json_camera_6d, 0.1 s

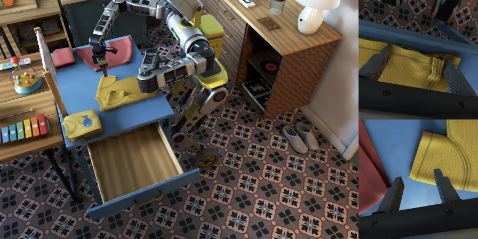R -432 -276 1718, 0 65 76, 40 70 -60, 52. L -139 -195 1686, 1 67 74, 40 68 -62, 89. Base. Camera 1949, 0 -65 -76
{"right": {"position": [-0.432, -0.276, 1.718], "rotation": [0.917, -0.301, 0.261, 0.398, 0.697, -0.597], "gripper": 0.052}, "left": {"position": [-0.139, -0.195, 1.686], "rotation": [0.918, -0.300, 0.261, 0.397, 0.681, -0.615], "gripper": 0.089}, "base": [0.000, 0.000, 0.000]}

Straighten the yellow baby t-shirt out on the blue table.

{"right": {"position": [-0.432, -0.276, 1.718], "rotation": [0.917, -0.301, 0.261, 0.398, 0.697, -0.597], "gripper": 0.052}, "left": {"position": [-0.139, -0.196, 1.683], "rotation": [0.917, -0.301, 0.261, 0.398, 0.682, -0.614], "gripper": 0.090}, "base": [0.000, 0.000, 0.000]}
